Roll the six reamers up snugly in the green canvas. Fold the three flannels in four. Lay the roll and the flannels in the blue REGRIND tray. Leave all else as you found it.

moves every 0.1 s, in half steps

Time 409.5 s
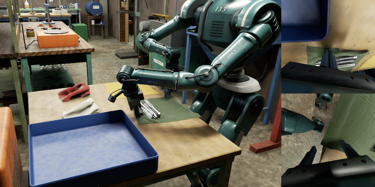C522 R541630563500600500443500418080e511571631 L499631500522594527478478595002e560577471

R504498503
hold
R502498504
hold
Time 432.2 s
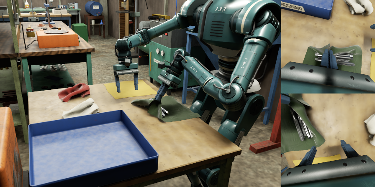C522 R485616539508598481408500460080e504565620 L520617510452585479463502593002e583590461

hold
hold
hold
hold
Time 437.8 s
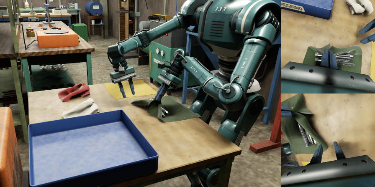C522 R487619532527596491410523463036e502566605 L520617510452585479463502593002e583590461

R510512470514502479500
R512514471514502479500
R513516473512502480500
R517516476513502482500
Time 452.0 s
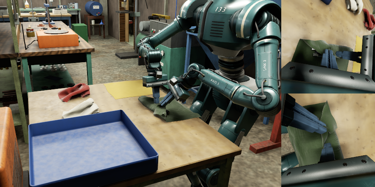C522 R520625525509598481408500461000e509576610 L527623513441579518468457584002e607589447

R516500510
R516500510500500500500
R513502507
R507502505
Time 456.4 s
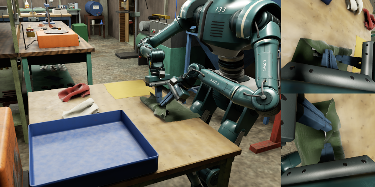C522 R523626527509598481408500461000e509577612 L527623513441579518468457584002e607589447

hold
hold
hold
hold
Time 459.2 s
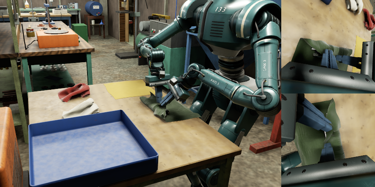C522 R523626527509598481408500461000e509577612 L527623513441579518468457584002e607589447

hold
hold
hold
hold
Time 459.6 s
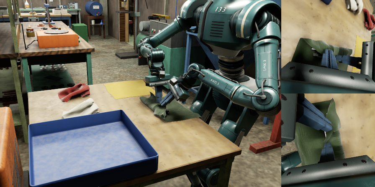C522 R523626527509598481408500461000e509577612 L527623513441579518468457584002e607589447

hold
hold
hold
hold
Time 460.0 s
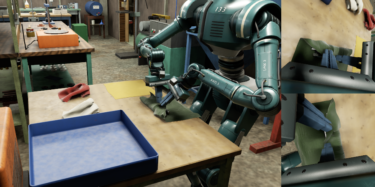C522 R523626527509598481408500461000e509577612 L527623513441579518468457584002e607589447

R501500502
R502500504
R502500508503500501500 L503500501
R503500510 L505502502502500499500
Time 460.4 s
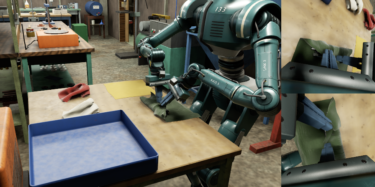C522 R523625528508598481408500461000e509577612 L527623513441579518468457584002e608589447

R504500512503500501500 L505502502
R503502514503500501500 L504500500
R502500513503500501500 L505500502
R502500513504500503500 L505502502
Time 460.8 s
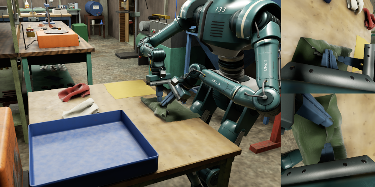C522 R524626531507598483408500461000e509577614 L528623513441579518467456584002e608589447

R502500513504500503500 L504502503
R499502512503500501500 L505502502
R499502512504500500500 L506502504
R502502513505500502500 L505502502
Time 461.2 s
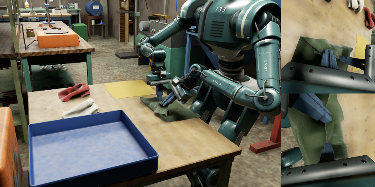C522 R524626534506599486408500461000e509576615 L529624513441579518467456584002e609589447

R502502513 L505502502
R500502513504500503500
R500502513505500502500 L503502501
R499502512505500502500 L504502500
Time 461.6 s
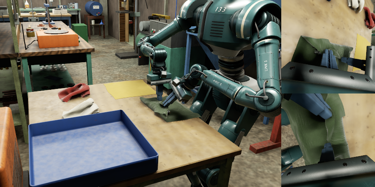C522 R524626536505599489408500461000e509576616 L530624514441579518467456584002e610590447

R499502512 L505502502
R497502513503500501500
R497502513505500502500 L503500501
R496502511 L503502501
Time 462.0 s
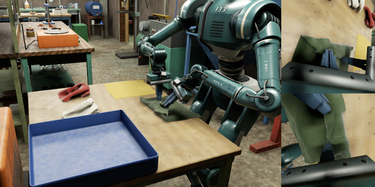C522 R524627539503600492408500461000e509576617 L531624514441579518467456584002e610590447

R496502511504500503500 L503502501
R496502513504500503500 L503502501
R495500512504500500500
R495500512504500500500 L503502501
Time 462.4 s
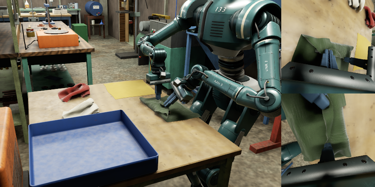C522 R523627541503600494408500461000e509575618 L531625514441579518467456584002e611590447

R495502512504500503500
R496502511504500503500 L503502501
R495502512
R495502512503500501500 L502502499
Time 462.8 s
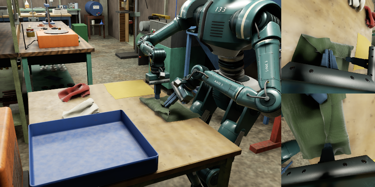C522 R521627544501600497408500461000e509575619 L531625514441579518467456584002e611590447

R496502511503500501500 L502502499
R496502511504500503500 L503502501
R495502512
R495504512503500501500
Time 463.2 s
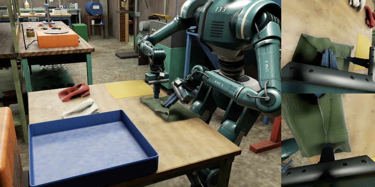C522 R521628546500600499408500461000e509574620 L532625514441579518467456584002e611590447

R495504512
R496504511 L502502499
R496502511
R496502509
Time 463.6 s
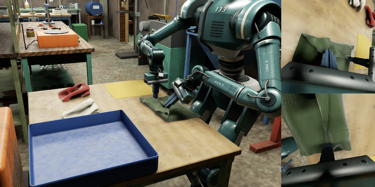C522 R520629549500600500408500461000e509574622 L532625514441579518467456584002e612590447

R496504509
R496504511
R495504512
R494504510
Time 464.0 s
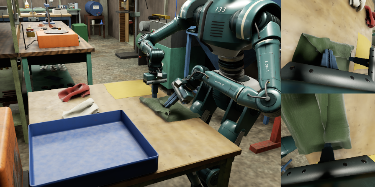C522 R519629551500600500408500461000e510573625 L532625514441579518467456584002e612590447

R496504509
R496504511 L501502502
R497502508
hold
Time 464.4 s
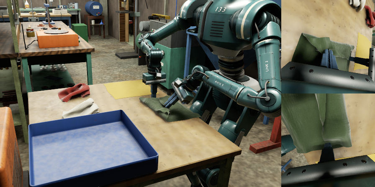C522 R518630552500600500408500461000e510572627 L532625514441579518467456584002e612590447

R498500501
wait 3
L500500500500500500512
hold
hold
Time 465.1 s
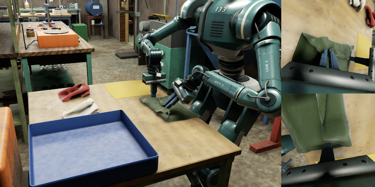C522 R518630553500600500408500461000e510572627 L532625514441579518467456584012e612590447

hold
hold
hold
hold
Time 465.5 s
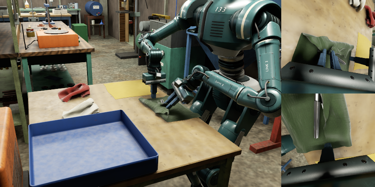C522 R518630553500600500408500461000e510572627 L532625514441579518467456584014e612590447

hold
L500500500
hold
hold
